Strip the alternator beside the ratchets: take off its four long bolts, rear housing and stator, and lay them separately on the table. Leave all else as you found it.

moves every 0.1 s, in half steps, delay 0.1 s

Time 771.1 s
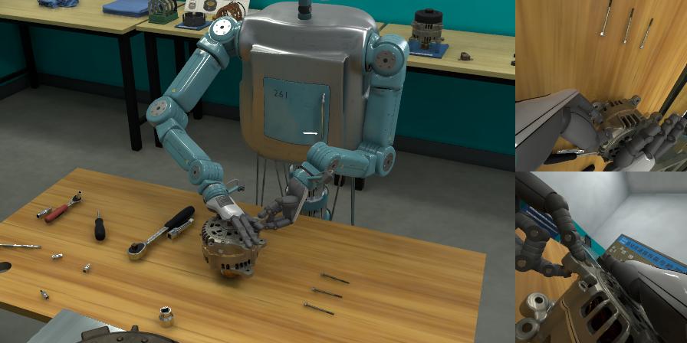C529 R490713545521586454533450420028t555604574i526641601m504653602e436672648 L503704564414503450498400498002t516464623i516440624m506455564e585702640

L492480494t507460475m500500499
L492478494
L492478494
L492476494t506463477i511549469
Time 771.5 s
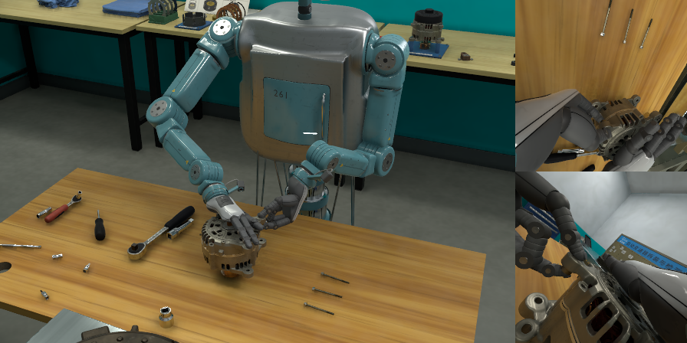C529 R490713545521586454533450420028t555604574i526641601m504653602e436672648 L503703564414504450497400498000t515461622i516437624m506455563e585702639

L492474494t507461474
L492474494
Ri500499500 L494476495
Ri500503496
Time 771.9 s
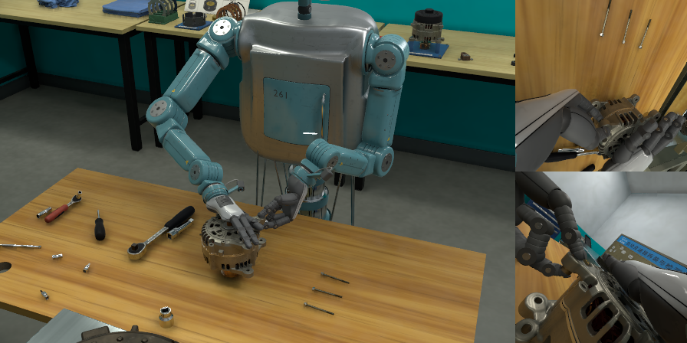C529 R490713545522586454533450420028t555604574i526641601m504653602e436672648 L503702564414504450497400498000t515458621i515433624m506455563e584702639

hold
hold
L494480495t507466476i512555468
L494478495
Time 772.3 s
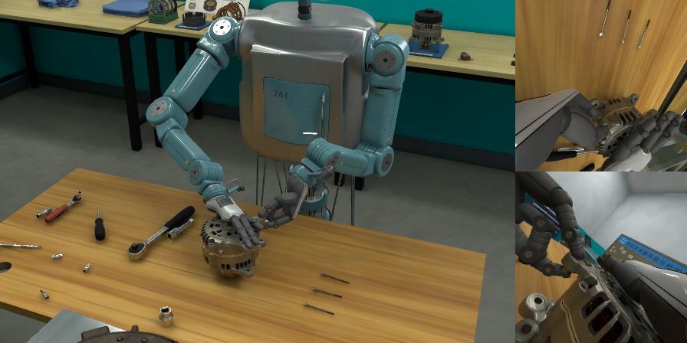C529 R490713545522586454533450420028t555604574i526640601m504653602e436672648 L503701564414504450497400498000t515456621i515431625m506455563e584702639

Ri500499500 L492476494
Ri501503496 L494470495t507469477
L494472495t506472480i513560467
L494476495
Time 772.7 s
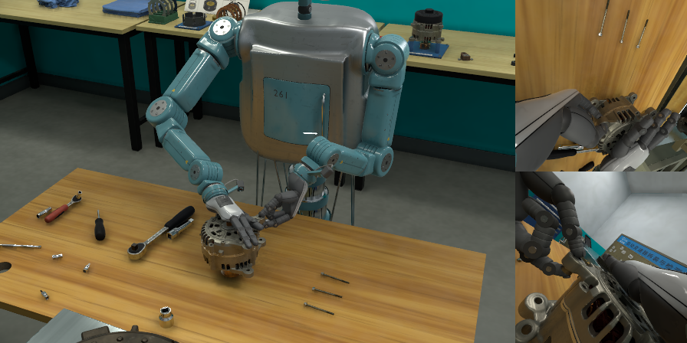C529 R490713545522586454533450420028t555604574i526639602m504653602e436671648 L503700564414503450497400498000t516450618i514424625m506455563e584702639

Lt505477483
Ri500499500 Li514566466
Ri500503496 Lt505479484
hold
